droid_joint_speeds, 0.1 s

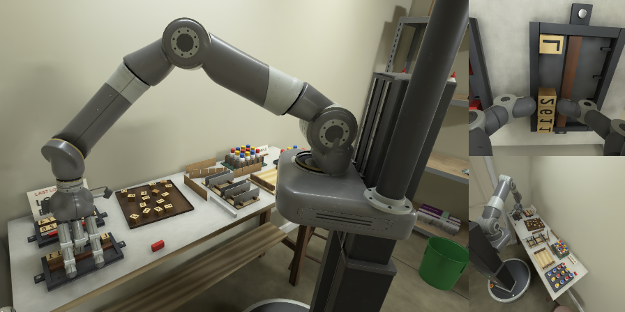R joints -8 59 9 78 -14 47 -140, 696 188 33, 2 12 -99, -78 63 6, 26, tips 0 -26 158, 30 124 158, 0 23 160, -30 121 161. Torso joints 860. Base. Camera 186 667 571, 15 -91 -39, -98 -18 6

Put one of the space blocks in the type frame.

[0.05, -0.13, -0.03, 0.15, 0.05, -0.05, 0.11, 0.83, 0.000, 0.000, 0.000, 0.000, 0.000, 0.000, 0.000, 0.000, 0.000, 0.000, 0.000, 0.000, 0.000, 0.000, 0.000, 0.00]
